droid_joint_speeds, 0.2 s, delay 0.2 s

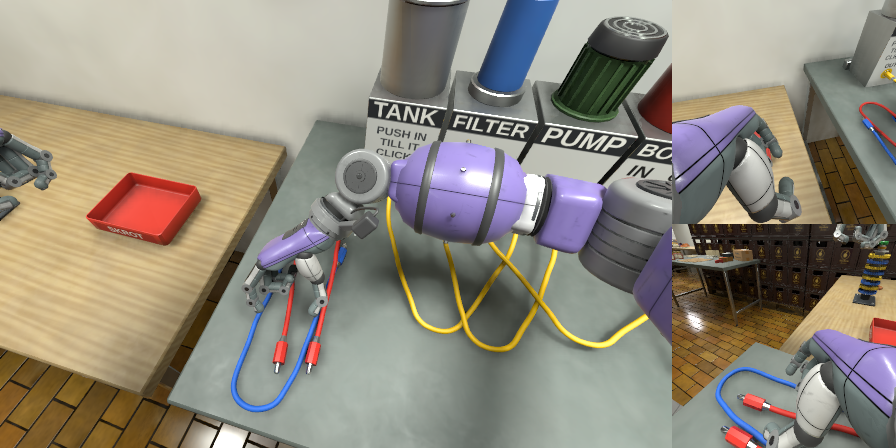R joints 85 25 -87 94 110 -58 -21, 331 73 60, -54 4 -84, 6 100 1, 43, tips 15 7 119, 15 86 120, 6 43 74, -10 40 66. L joints 32 72 4 93 98 -82 5, 425 398 191, -26 -41 -87, -96 18 21, 16, tips 17 -25 106, 17 -69 108, 6 -43 74, -10 -40 66. Torso joints 470. Base. Head 0 52. Camera 143 1 502, 62 0 -79, 0 -100 0

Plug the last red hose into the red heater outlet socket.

[0.00, -0.01, -0.03, 0.01, -0.05, 0.01, 0.03, 0.56, 0.000, 0.000, 0.000, 0.000, 0.000, 0.000, 0.000, 0.000, 0.000, 0.000, 0.000, 0.000, 0.00, 0.00, 0.00, 0.00, 0.00, 0.00, 0.00, 0.83, 0.000, 0.000, 0.000, 0.000, 0.000, 0.000, 0.000, 0.000, 0.000, 0.000, 0.000, 0.000, 0.000, 0.000, 0.000, 0.00, 0.00, 0.00]
